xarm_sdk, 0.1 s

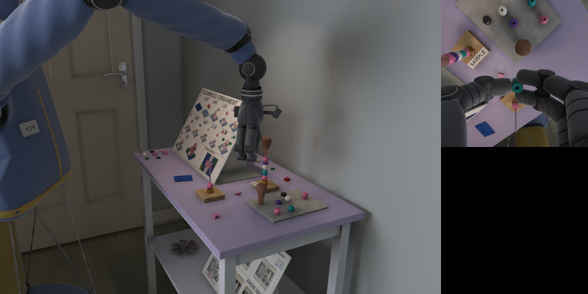R 819 -36 142, 0 0 -100, -27 -96 0, 4, tips 0 -14 158, 15 12 160, -15 12 160. Base. Camera 821 -1089 508, -8 95 -30, 100 9 0
arm.set_servo_cartesian([818.7, -35.6, 142.4, -179.8, -0.2, -15.6])
arm.set_gripper_position(20)
arm.move_thumb(0.0, -14.4, 158.5)
arm.move_index(15.2, 11.9, 160.1)
arm.move_middle(-15.2, 11.7, 160.4)
base.move(0.0, 0.0, 0.0)

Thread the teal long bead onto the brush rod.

arm.set_servo_cartesian([764.4, -25.1, 144.1, -179.9, 0.4, -8.1])
arm.set_gripper_position(2)
arm.move_thumb(0.0, -11.7, 157.1)
arm.move_index(15.2, 10.0, 159.4)
arm.move_middle(-15.2, 9.9, 159.7)
base.move(0.0, -0.1, 0.0)
